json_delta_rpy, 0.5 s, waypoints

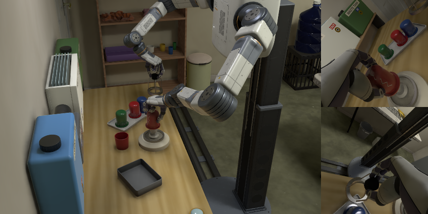R 351 -306 952, 0 0 -100, -94 34 0, 25, tips 15 26 124, 24 66 125, 6 65 125, -10 43 56, -22 42 51. L 423 14 909, 28 -15 -95, -54 79 -29, 50, tips 15 -12 124, 23 -77 125, 6 -77 125, -10 -40 60, -21 -39 54. Base. Camera 649 1357 1754, -16 -85 -51, -98 20 -2

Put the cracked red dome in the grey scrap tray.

{"right": {"position": {"x": 0.2, "y": 0.5, "z": 0.8}, "grip": 0.10, "thumb": {"thumb_x": 0.3, "thumb_y": 15.7, "thumb_z": -4.6}, "index": {"index_x": -0.9, "index_y": -5.7, "index_z": -1.6}, "middle": {"middle_x": -0.2, "middle_y": -10.0, "middle_z": -4.0}, "ring": {"ring_x": -0.1, "ring_y": 0.2, "ring_z": -0.3}, "little": {"little_x": 0.3, "little_y": 0.0, "little_z": 0.0}}, "left": {"position": {"x": -0.8, "y": -0.1, "z": 14.5}, "rotation": {"roll": 0.0, "pitch": 0.1, "yaw": -0.1}, "grip": 0.36, "thumb": {"thumb_x": 0.8, "thumb_y": -18.5, "thumb_z": -2.1}, "index": {"index_x": -0.9, "index_y": 8.6, "index_z": -1.0}, "middle": {"middle_x": 0.0, "middle_y": 8.4, "middle_z": -2.0}, "ring": {"ring_x": -0.1, "ring_y": -0.1, "ring_z": -1.5}, "little": {"little_x": -0.3, "little_y": -1.0, "little_z": -2.7}}, "base": {"forward": 0.0, "left": -0.1, "turn_left": 0.0}}
